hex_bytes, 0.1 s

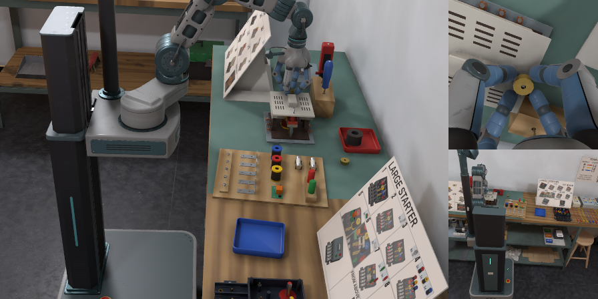R 278 892 1737, 0 100 0, 42 0 91, 31, tips 0 -25 158, 25 0 158, 0 26 158, -25 0 157. Base. Camera 1017, 3 55 83, 100 -6 0

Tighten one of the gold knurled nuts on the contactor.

7FB7FE7FB802801576CD2800800800800800800800800800800800800800800800
